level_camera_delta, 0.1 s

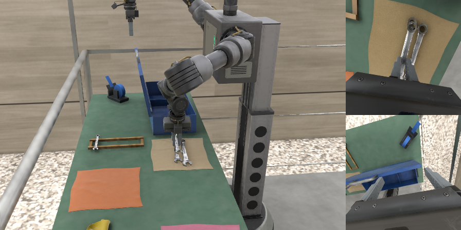R -229 367 1919, 0 100 0, -12 0 99, 110. L 16 729 1318, -2 99 14, 100 0 9, 13. Base. Camera 786, 0 41 91, 100 0 0

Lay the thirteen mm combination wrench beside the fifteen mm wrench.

R500500500 L517505500500500500487 B500500500
